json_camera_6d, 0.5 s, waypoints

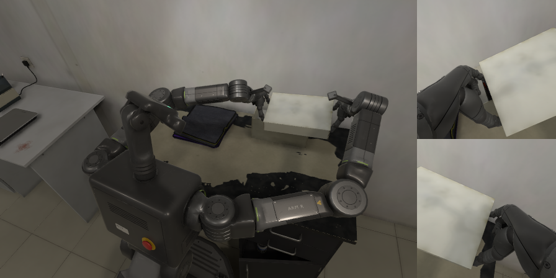R 491 -79 928, -9 55 83, 38 -75 54, 69, tips 13 -9 122, 15 108 123, 7 44 74, -10 40 66, -21 39 59. L 251 -130 1034, 47 65 60, -36 76 -54, 64, tips 16 8 123, 15 -98 126, 6 -43 74, -10 -40 66, -22 -39 60. Base. Camera 870, -10 -71 -70
{"right": {"position": [0.491, -0.079, 0.928], "rotation": [-0.921, -0.363, 0.137, 0.377, -0.752, 0.541], "gripper": 0.069, "thumb": [0.013, -0.009, 0.122], "index": [0.015, 0.108, 0.123], "middle": [0.007, 0.044, 0.074], "ring": [-0.010, 0.040, 0.066], "little": [-0.021, 0.039, 0.059]}, "left": {"position": [0.251, -0.130, 1.034], "rotation": [0.805, -0.033, -0.592, -0.365, 0.759, -0.539], "gripper": 0.064, "thumb": [0.016, 0.008, 0.123], "index": [0.015, -0.098, 0.126], "middle": [0.006, -0.043, 0.074], "ring": [-0.010, -0.040, 0.066], "little": [-0.022, -0.039, 0.060]}, "base": [0.000, 0.000, 0.000]}

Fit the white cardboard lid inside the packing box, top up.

{"right": {"position": [0.489, -0.080, 0.929], "rotation": [-0.922, -0.363, 0.134, 0.375, -0.753, 0.541], "gripper": 0.069, "thumb": [0.019, -0.009, 0.123], "index": [0.016, 0.112, 0.121], "middle": [0.007, 0.044, 0.073], "ring": [-0.010, 0.041, 0.066], "little": [-0.021, 0.039, 0.059]}, "left": {"position": [0.253, -0.129, 1.031], "rotation": [0.801, -0.031, -0.597, -0.371, 0.758, -0.536], "gripper": 0.064, "thumb": [0.019, 0.008, 0.123], "index": [0.017, -0.096, 0.127], "middle": [0.006, -0.043, 0.074], "ring": [-0.010, -0.040, 0.066], "little": [-0.021, -0.039, 0.059]}, "base": [0.004, 0.004, 0.002]}
